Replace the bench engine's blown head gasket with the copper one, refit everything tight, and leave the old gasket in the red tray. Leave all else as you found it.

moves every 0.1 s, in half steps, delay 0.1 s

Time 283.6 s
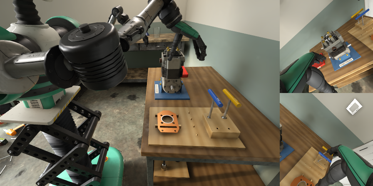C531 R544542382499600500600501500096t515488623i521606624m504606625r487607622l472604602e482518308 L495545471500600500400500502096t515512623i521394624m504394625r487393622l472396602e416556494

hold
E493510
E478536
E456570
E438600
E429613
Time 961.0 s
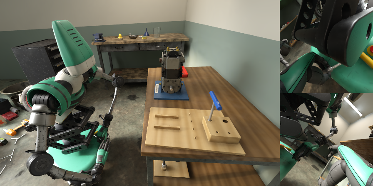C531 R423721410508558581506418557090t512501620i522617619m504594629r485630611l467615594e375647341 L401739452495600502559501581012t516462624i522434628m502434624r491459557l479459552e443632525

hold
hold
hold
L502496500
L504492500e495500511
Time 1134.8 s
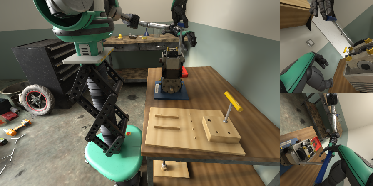C531 R553516436541591507486499599096t519487620i523618619m504616625r485630610l466616593e495481338 L577551465525580446470560574042t515482624i521425625m504424625r491459557l479459552e487514549

R498498496500450500500
R498496496500444500500
R498494498500442500500
R498496498502442498500e520512530
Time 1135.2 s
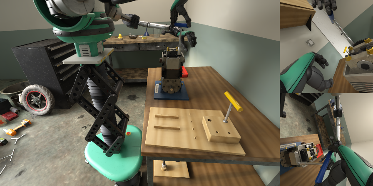C531 R552515436537591521453498588096t519487620i523618619m504616625r485630610l466616593e498486342 L577551465525580446470560574042t515482624i521425625m504424625r491459557l479459552e487514549

R498496498502442498500
R500496498500444498500
R500498498498450500500
R500498500498458500500
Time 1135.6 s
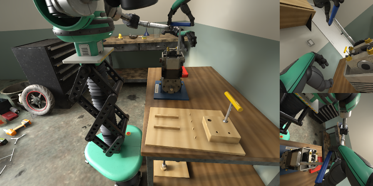C531 R552515436528590534426498567096t519487620i523618619m504616625r485630610l466616593e501487348 L577551465525580446470560574042t515482624i521425625m504424625r491459557l479459552e487514549

R498498500500474500500
R498498500
hold
hold
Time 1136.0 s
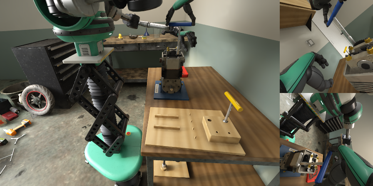C531 R552515436521590539414499551096t519487620i523618619m504616625r485630610l466616593e504487354 L577551465525580446470560574042t515482624i521425625m504424625r491459557l479459552e487514549

R506498502498502500500
R514500503496502502500
R512508501
R506516500
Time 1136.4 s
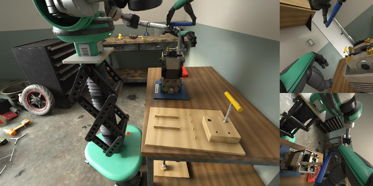C531 R553515436521590537414499551096t519487620i523618619m504616625r485630610l466616593e505487355 L577551465525580446470560574042t515482624i521425625m504424625r491459557l479459552e487514549

R500516498
R498508498
R498502500
R500500500
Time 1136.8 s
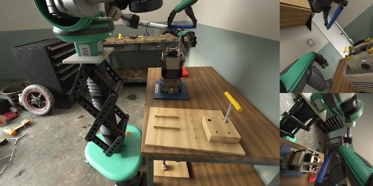C531 R553518436521591537414499552096t519487620i523618619m504616625r485630610l466616593e505488356 L577551465525580446470560574042t515482624i521425625m504424625r491459557l479459552e487514549

hold
R500500500
hold
hold
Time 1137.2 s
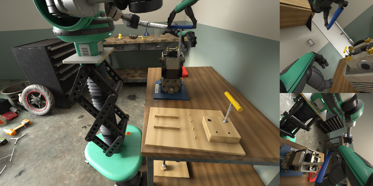C531 R554518436521591537414499552096t519487620i523618619m504616625r485630610l466616593e505488356 L577551465525580446470560574042t515482624i521425625m504424625r491459557l479459552e487514549

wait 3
R500500500
R500502500
R498504500
R498504500e498496496
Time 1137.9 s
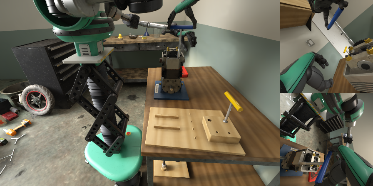C531 R554518436521591537414499552096t519487620i523618619m504616625r485630610l466616593e505489356 L577551465525580446470560574042t515482624i521425625m504424625r491459557l479459552e487514549

hold
hold
R500504500500500500500
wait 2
R500498500
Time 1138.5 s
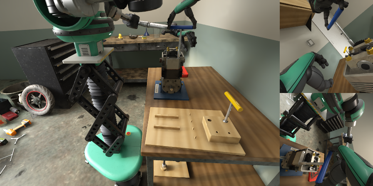C531 R554519436521590537415499552096t518487620i523618619m504616625r485630610l466616593e505488355 L577551465525580446470560574042t515482624i521425625m504424625r491459557l479459552e487514549

R500494500
R500492500
R498494502
R498498502
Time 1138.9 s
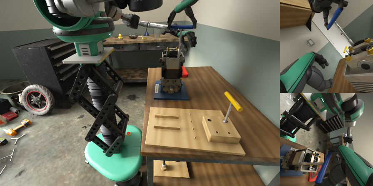C531 R554518436521591537415499552096t519487620i523618619m504616625r485630610l466616593e505488356 L577551465525580446470560574042t515482624i521425625m504424625r491459557l479459552e487514549

R498502500
hold
R500502498
R500504500
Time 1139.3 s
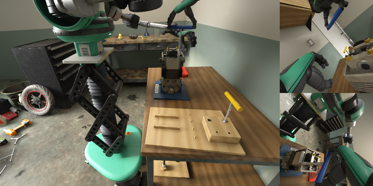C531 R554518436521591537415499552096t519487620i523618619m504616625r485630610l466616593e505488356 L577551465525580446470560574042t515482624i521425625m504424625r491459557l479459552e487514549

R500504500
hold
hold
R500504500500510500500
R500504500500520500500
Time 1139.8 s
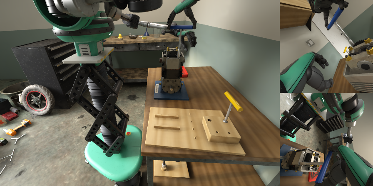C531 R554519436521590537415499552096t518487620i523618619m504616625r485630610l466616593e505488355 L577551465525580446470560574042t515482624i521425625m504424625r491459557l479459552e487514549

R498504498500528500500
R498504498500528500500
R500504498500526500500
R500504498500522500500e488494477
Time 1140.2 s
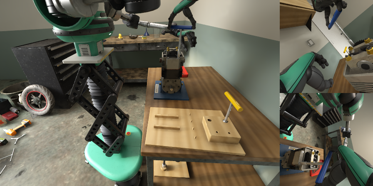C531 R553519436527590533424499565096t518487620i523618619m504616625r485630610l466616593e503489351 L577551465525580446470560574042t515482624i521425625m504424625r491459557l479459552e487514549

hold
R500502500500506500500
hold
hold
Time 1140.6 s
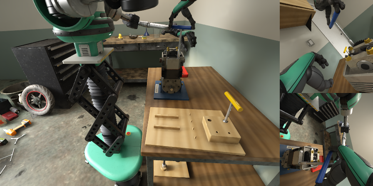C531 R554519436530590531431498572096t518487620i523618619m504616625r485630610l466616593e501488348 L577551465525580446470560574042t515482624i521425625m504424625r491459557l479459552e487514549

hold
R500490498
R500480498
R500480500
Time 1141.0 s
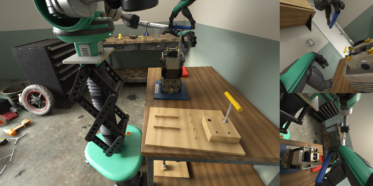C531 R554518436530590530431498572096t519487620i523618619m504616625r485630610l466616593e501488348 L577551465525580446470560574042t515482624i521425625m504424625r491459557l479459552e487514549

hold
hold
hold
R498496500500514500500
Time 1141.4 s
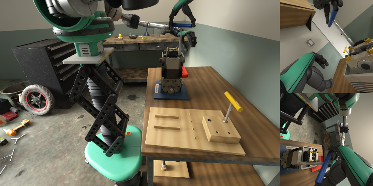C531 R554516436530590530431499572096t519487620i523618619m504616625r485630610l466616593e501487348 L577551465525580446470560574042t515482624i521425625m504424625r491459557l479459552e487514549

R498496500500528500500
R496494498500540498500
R496494498500546498500e475480464
R494494498500548498500
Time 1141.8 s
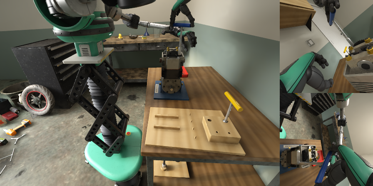C531 R554516436536590523447499585096t519487620i523618619m504616625r485630610l466616593e499486344 L577551465525580446470560574042t515482624i521425625m504424625r491459557l479459552e487514549

R496494500502546498500
R496494500502540498500
R498494500502532498500
R498496500500520500500
